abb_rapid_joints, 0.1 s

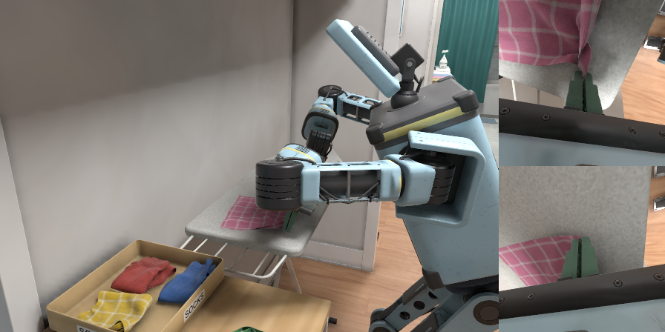R joints 127 34 -109 131 -106 78 15, 399 -123 911, 25 -3 -97, -96 9 -25, 2. L joints 120 35 -103 132 70 -81 5, 395 108 911, 26 -3 -96, -96 9 -26, 2. Torso joints 418. Base. Camera 179 1155 1466, 29 -90 -33, -95 -30 -1
T_ROB_R: MoveAbsJ [126.6,34.0,-109.5,131.4,-106.3,77.5,15.0], vmax, fine, tool0;
T_ROB_R: g_MoveTo 2.4;
T_ROB_L: MoveAbsJ [119.7,34.7,-102.6,132.3,70.3,-80.8,4.8], vmax, fine, tool0;
T_ROB_L: g_MoveTo 1.9;
Set_torso [418.5];
Set_base [0.0,0.0,0.0];

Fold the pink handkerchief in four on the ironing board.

T_ROB_R: MoveAbsJ [126.1,33.7,-109.7,132.8,-107.2,77.9,16.8], vmax, fine, tool0;
T_ROB_R: g_MoveTo 5.4;
T_ROB_L: MoveAbsJ [119.1,34.8,-103.1,133.9,69.2,-81.1,6.4], vmax, fine, tool0;
T_ROB_L: g_MoveTo 0.0;
Set_base [0.0,0.1,0.0];
